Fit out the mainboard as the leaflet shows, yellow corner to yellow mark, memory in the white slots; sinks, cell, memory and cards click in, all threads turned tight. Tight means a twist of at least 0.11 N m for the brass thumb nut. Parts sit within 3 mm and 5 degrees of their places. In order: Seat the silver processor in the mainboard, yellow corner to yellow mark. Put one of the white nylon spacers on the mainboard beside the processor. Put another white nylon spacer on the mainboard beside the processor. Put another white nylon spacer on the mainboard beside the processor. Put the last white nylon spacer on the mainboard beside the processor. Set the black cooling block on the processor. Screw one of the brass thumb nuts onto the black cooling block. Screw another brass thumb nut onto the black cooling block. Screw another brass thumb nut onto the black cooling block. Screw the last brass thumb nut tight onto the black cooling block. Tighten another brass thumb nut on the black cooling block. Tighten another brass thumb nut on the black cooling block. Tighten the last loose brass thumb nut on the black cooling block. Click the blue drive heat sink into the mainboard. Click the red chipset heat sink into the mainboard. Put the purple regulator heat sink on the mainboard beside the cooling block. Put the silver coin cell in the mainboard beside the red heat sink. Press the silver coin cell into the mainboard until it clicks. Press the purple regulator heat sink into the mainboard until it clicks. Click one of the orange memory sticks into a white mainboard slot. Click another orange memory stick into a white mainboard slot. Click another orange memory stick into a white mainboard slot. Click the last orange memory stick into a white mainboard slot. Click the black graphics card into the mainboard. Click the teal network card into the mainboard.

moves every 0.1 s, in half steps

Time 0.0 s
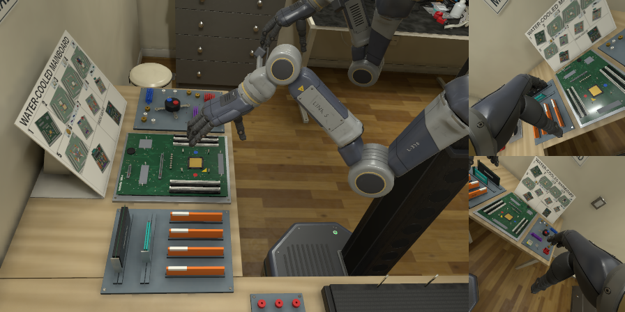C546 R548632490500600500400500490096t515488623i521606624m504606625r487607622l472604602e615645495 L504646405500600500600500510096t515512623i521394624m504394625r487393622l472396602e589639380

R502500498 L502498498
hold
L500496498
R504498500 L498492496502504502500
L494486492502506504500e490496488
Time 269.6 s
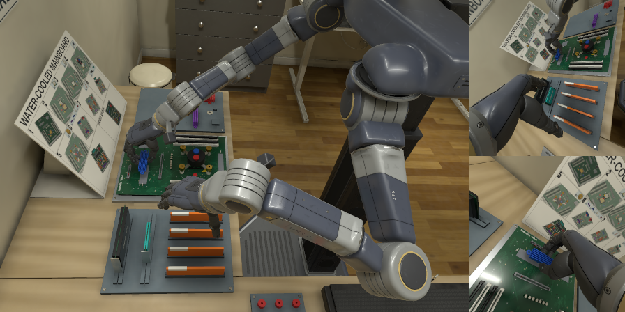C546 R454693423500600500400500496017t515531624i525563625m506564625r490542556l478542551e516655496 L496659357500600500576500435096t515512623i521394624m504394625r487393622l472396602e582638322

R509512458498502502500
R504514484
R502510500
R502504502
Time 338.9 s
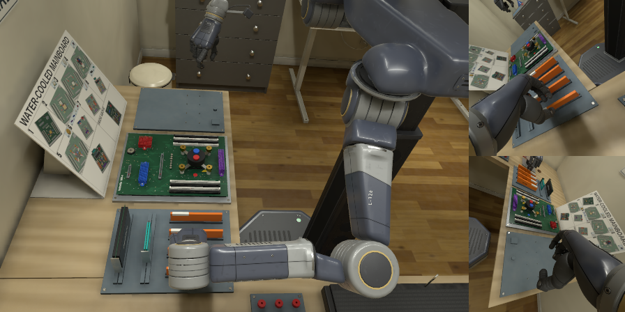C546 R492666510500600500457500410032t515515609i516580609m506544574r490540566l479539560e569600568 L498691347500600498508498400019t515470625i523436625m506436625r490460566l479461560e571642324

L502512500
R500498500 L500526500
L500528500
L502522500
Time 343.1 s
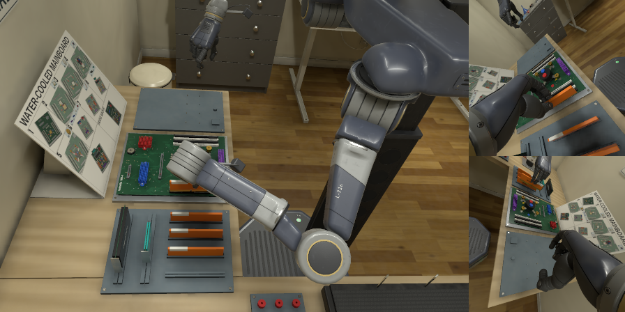C546 R491666510500600500457500410032t515515609i516580609m506544574r490540566l479539560e568600568 L493683401500600503507503400000t515458624i523444625m506444625r490457556l478458551e555647332

L496510568
L497518540
L500528516502500500500t509450462m497529479
L502528502
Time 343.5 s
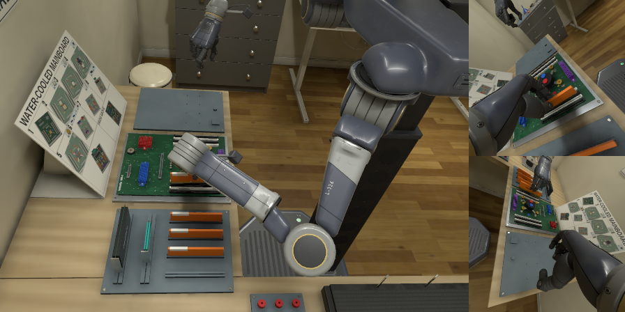C546 R491666511500600500457500410032t515515609i516580609m506544574r490540566l479539560e568600568 L492688409500600504507504400000t515458624i523444625m506444625r490457556l478458551e551649336

L502522498
L502514498
hold
L502500498
hold
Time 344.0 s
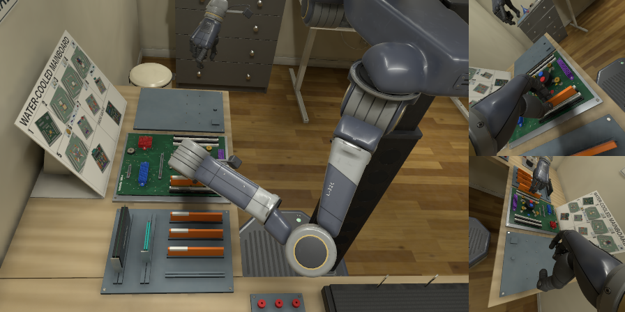C546 R491666511500600500457500410032t515515609i516580609m506544574r490540566l479539560e568600568 L492691409500600504507504400000t515458624i523444625m507444625r490457556l478458551e552651337

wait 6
L502498498
hold
Lt508450463m497530478
L502500498
hold
hold
L502500498502500502500
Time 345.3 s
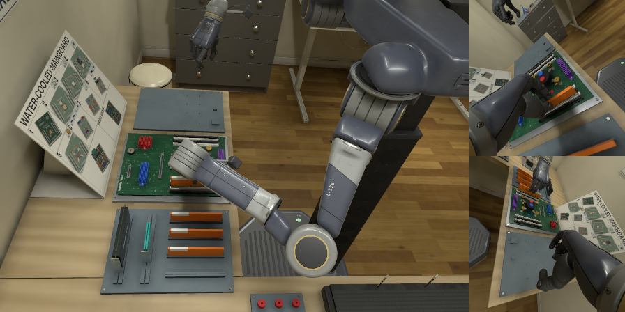C546 R491666511500600500457500410032t515515609i516580609m506544574r490540566l479539560e568600568 L492691408500600504507504400000t515458624i523444625m506444625r490457556l478458551e552651337

L502502496502502504500
L504504498
L504504500
L502504500
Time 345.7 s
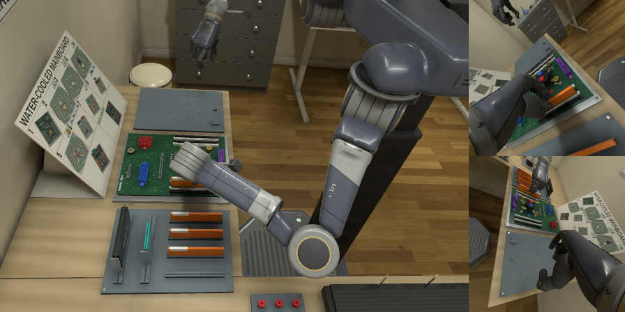C546 R492666510500600500457500410032t515515609i516580609m506544574r490540566l479539560e568600568 L492692408499600505506505400000t515458624i523444625m506444625r490457556l478458551e554652337

L502504498
L502504500
L500506498
hold
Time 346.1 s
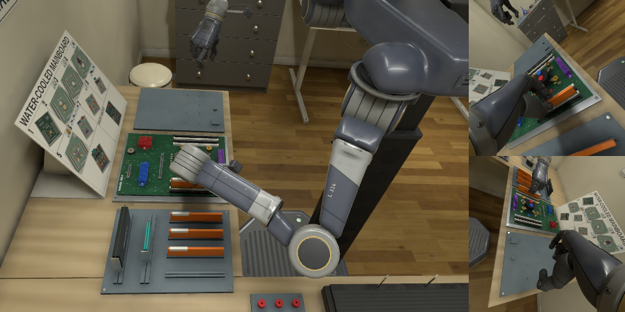C546 R492666511500600500457500410032t515515609i516580609m506544574r490540566l479539560e568600568 L492693408499600505506505400000t515458624i523444625m506444625r490457556l478458551e554652337

hold
R502500498
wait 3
L500508498500500498500
L500514498
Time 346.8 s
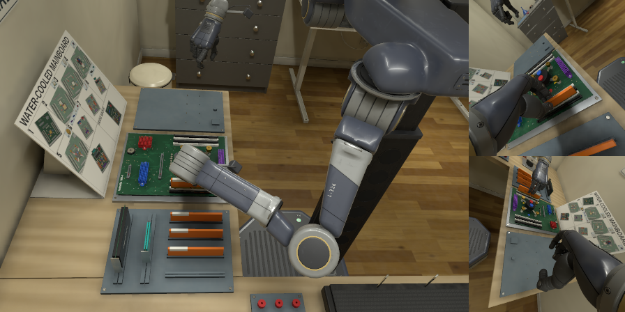C546 R492666510500600500457500410032t515515609i516580609m506544574r490540566l479539560e568600568 L492693408499600505506505400000t515458624i523444625m506444625r490457556l478458551e554652337

L500518496500500498500
L500522496500500496500
L498526496t510449460i495527485m497527482
L498530494498500496500
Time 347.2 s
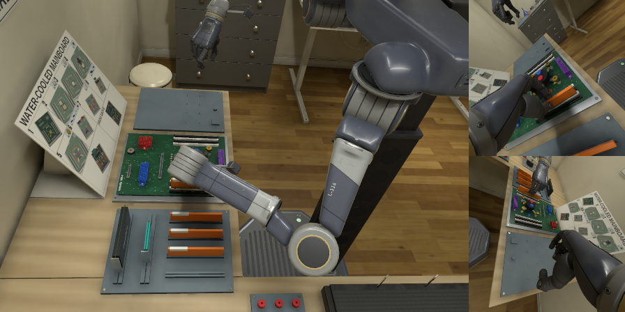C546 R492666511500600500457500410032t515515609i516580609m506544574r490540566l479539560e568600568 L492694408501600506506506400000t515458624i523444625m507444625r490457556l478458551e553652338

hold
hold
hold
hold
L500524496498500496500
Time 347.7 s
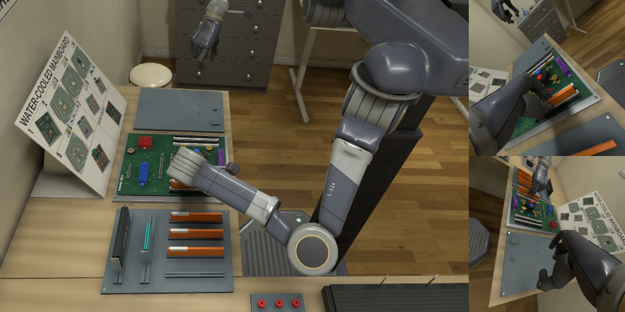C546 R492666511500600500457500410032t515515609i516580609m506544574r490540566l479539560e568600568 L492695408501600506506506400000t515458624i523444625m507444625r490457556l478458551e553652338

L500524494
L498526494498500494500
L498526494500500494500
L498528494498500494500e496498500
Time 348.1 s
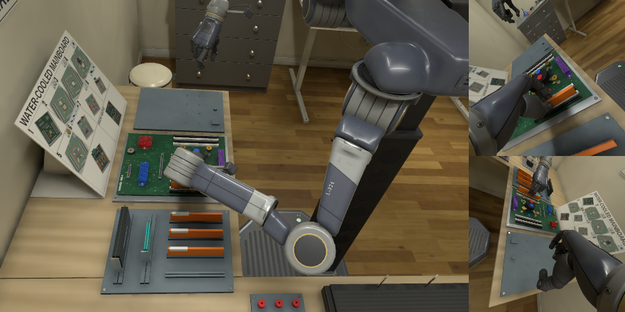C546 R492666511500600500457500410032t515515609i516580609m506544574r490540566l479539560e568600568 L492695408504600507506506400000t516458624i523444625m507444625r490457556l478458551e552652338

hold
L498528494498500496500
hold
hold
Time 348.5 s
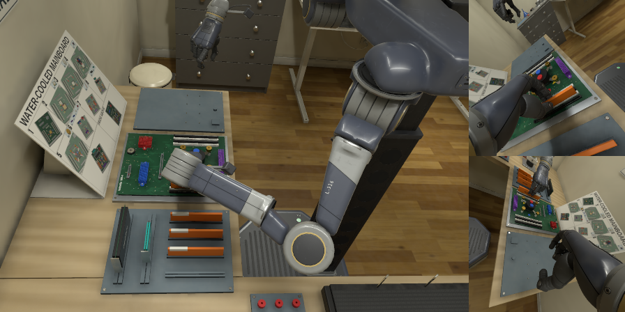C546 R492666511500600500457500410032t515515609i516580609m506544574r490540566l479539560e568600568 L492695408506600507506507400000t516458624i523443625m507444625r490457556l478458551e551651338

L500522494500498498500
L500514494502498500500
L500508496504500500500
L502502496504500500500
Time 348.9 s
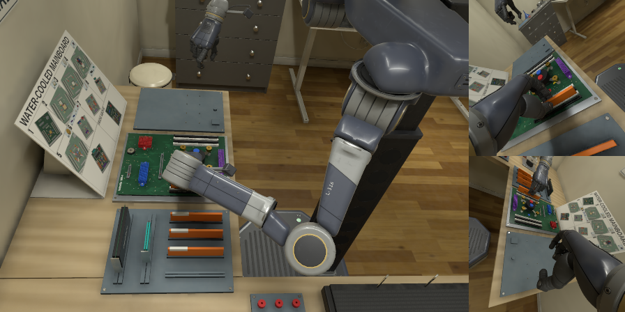C546 R492666510500600500457500410032t515515609i516580609m506544574r490540566l479539560e568600568 L492694408506599509506509401000t516458624i523444625m507444625r490457556l478458551e552652338

L502500498
L502498500
hold
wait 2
Lt504470485i498515494m498515492
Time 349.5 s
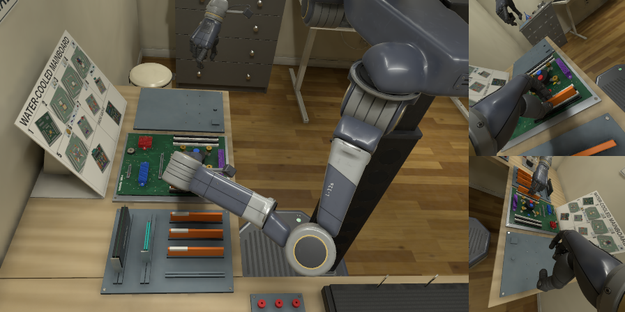C546 R492666510500600500457500410032t515515609i516580609m506544574r490540566l479539560e568600568 L492694408506599510506509401000t516458624i523444625m507444625r490457556l478458551e553652338

L500498500t501500500i500501500m500501500
L500498502t500501500i499499500m501499500
L500498502t500502500i499497500m501498500
L502494502t500502499i500496499m500497499
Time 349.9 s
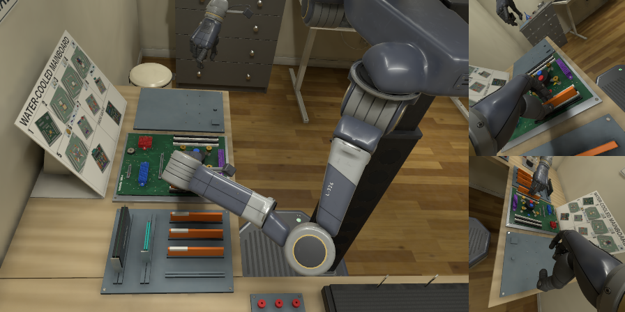C546 R492666510500600500457500410032t515515609i516580609m506544574r490540566l479539560e568600568 L492694409506599510506509401005t516461624i523441625m507442626r490457556l478458551e552652338

L502490500t500507499i500495500m500495500r500501502l500501501
L502486500t499507499i500497500m500497500r500503503l501502505
L504482500t499504500i500501500m499500500r500502506l500501503
L504478500r500501504l501502503
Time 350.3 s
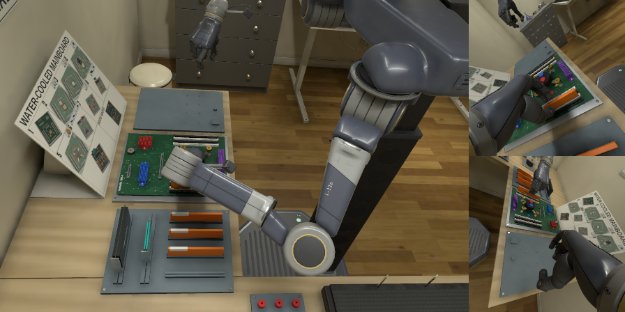C546 R492666510500600500457500410032t515515609i516580609m506544574r490540566l479539560e569600568 L492691409506599510506509401015t515468623i523438625m507438625r490460560l478460555e552651337

L502480498t500499501m500501500l501502503
L500488498r500500502
Lr500500502l500500502
L502500500r500500502
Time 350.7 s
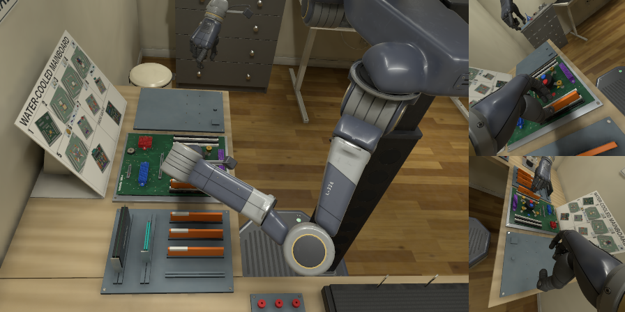C546 R492666510500600500457500410032t515515609i516580609m506544574r490540566l479539560e569600568 L491688409506599510506509401013t515467624i523439625m507439625r490460563l479461558e551650337

Lr500500502l500500501
Lr500500502l500500501
hold
L502498498t500504500i501496500m500497500
L502490494
L504482484m500497500
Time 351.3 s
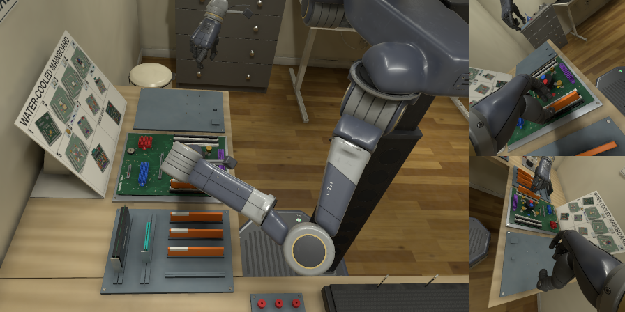C546 R492666510500600500457500410032t515515609i516580609m506544574r490540566l479539560e569600568 L492687408506599510506509401019t515470624i524436625m507437625r490460566l478461559e551650336

L509486452498500502500e519486479
L512494420494500504500e535484471
L513498404492498504500e541486471
L513500400494498502500e541488475
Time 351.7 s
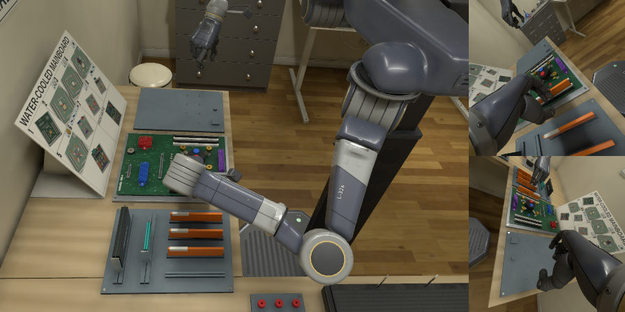C546 R492666510500600500457500410032t515515609i516580609m506544574r490540566l479539560e569600568 L493686393503600506507506400021t515471624i524435625m507436625r490460566l478461559e558648331

L513500400494500502500e537486479
L511500402492500502500e533484481
L511500402492500502500e531482481
L513500406492500502500e528482483
